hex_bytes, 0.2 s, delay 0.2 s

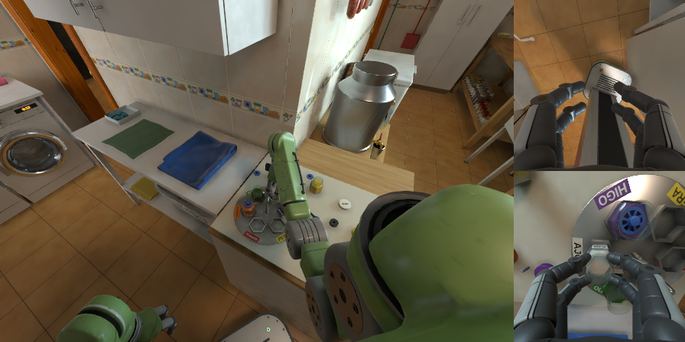R 84 670 509, 0 100 0, -42 0 -91, 20, tips 19 -18 145, 18 18 146, -18 18 145, -18 -19 145. L -263 661 25, 0 100 0, 67 0 74, 40, tips 18 28 147, 18 -28 146, -18 -28 146, -18 28 147. Base. Camera 759, 0 74 68, 100 0 0

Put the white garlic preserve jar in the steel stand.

7FF8017F3800800800EFC80D7268597E695B8A77E694188D7E66998A7800800800800800800AF6800800800800800800800800800800800800800800800
